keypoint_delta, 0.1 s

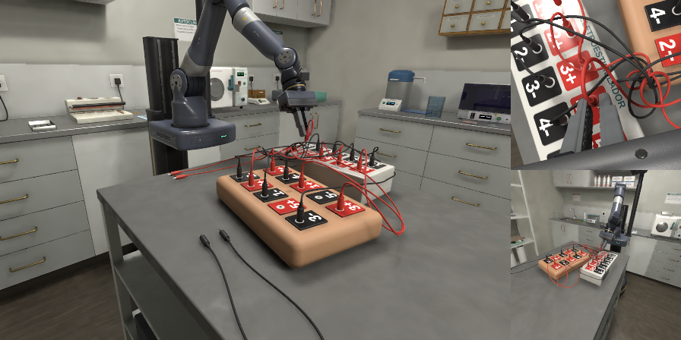R 150 179 836, 23 86 -45, -85 -4 -52, 11. Base. Camera 1170, 1 34 94, 100 -2 0

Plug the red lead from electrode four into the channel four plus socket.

R497510502496497491513499504 B500500500
